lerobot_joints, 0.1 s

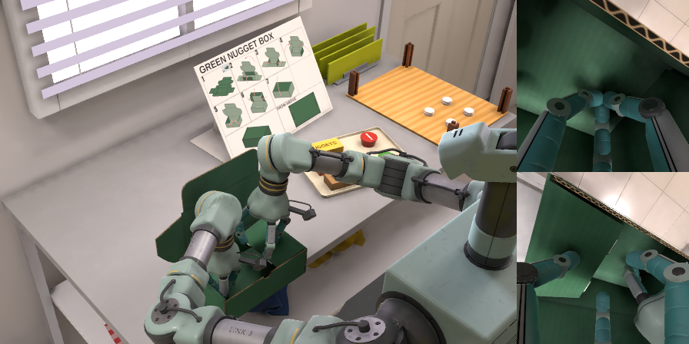R joints 65 13 -58 89 114 -129 22, 521 -4 98, 0 20 -98, 2 98 20, 62, tips 0 -39 146, 33 19 147, -34 20 147. L joints 65 22 -72 86 106 -118 68, 533 103 17, 1 0 -100, -86 52 -1, 0, tips 0 8 145, 7 -3 146, -6 -4 146. Torso joints 411. Base. Camera -269 710 1164, 58 -52 -63, -66 -75 0
{"right_j1.pos": 64.8, "right_j2.pos": 12.5, "right_j3.pos": -57.9, "right_j4.pos": 88.5, "right_j5.pos": 113.5, "right_j6.pos": -129.0, "right_j7.pos": 22.3, "right_grip.pos": 43, "right_thumb_x.pos": 0.0, "right_thumb_y.pos": -38.7, "right_thumb_z.pos": 146.1, "right_index_x.pos": 33.5, "right_index_y.pos": 19.2, "right_index_z.pos": 146.8, "right_middle_x.pos": -33.7, "right_middle_y.pos": 19.6, "right_middle_z.pos": 146.5, "left_j1.pos": 65.2, "left_j2.pos": 22.0, "left_j3.pos": -71.8, "left_j4.pos": 86.0, "left_j5.pos": 105.8, "left_j6.pos": -117.9, "left_j7.pos": 67.6, "left_grip.pos": 0, "left_thumb_x.pos": 0.0, "left_thumb_y.pos": 7.9, "left_thumb_z.pos": 144.9, "left_index_x.pos": 7.4, "left_index_y.pos": -3.2, "left_index_z.pos": 145.9, "left_middle_x.pos": -5.8, "left_middle_y.pos": -4.5, "left_middle_z.pos": 145.9, "t1.pos": 410.6, "forward.pos": 0.0, "left.pos": 0.0, "turn_left.pos": 0.0}

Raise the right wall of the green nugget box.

{"right_j1.pos": 68.3, "right_j2.pos": 15.6, "right_j3.pos": -58.1, "right_j4.pos": 89.6, "right_j5.pos": 119.3, "right_j6.pos": -127.7, "right_j7.pos": 28.2, "right_grip.pos": 3, "right_thumb_x.pos": 0.0, "right_thumb_y.pos": -12.1, "right_thumb_z.pos": 137.0, "right_index_x.pos": 0.7, "right_index_y.pos": 0.9, "right_index_z.pos": 130.6, "right_middle_x.pos": -1.5, "right_middle_y.pos": 0.7, "right_middle_z.pos": 131.4, "left_j1.pos": 64.6, "left_j2.pos": 21.9, "left_j3.pos": -71.8, "left_j4.pos": 85.5, "left_j5.pos": 105.3, "left_j6.pos": -117.6, "left_j7.pos": 67.2, "left_grip.pos": 0, "left_thumb_x.pos": 0.0, "left_thumb_y.pos": 6.9, "left_thumb_z.pos": 144.5, "left_index_x.pos": 3.6, "left_index_y.pos": -4.0, "left_index_z.pos": 145.1, "left_middle_x.pos": -2.6, "left_middle_y.pos": -3.4, "left_middle_z.pos": 144.6, "t1.pos": 410.3, "forward.pos": 0.0, "left.pos": -0.1, "turn_left.pos": 0.0}
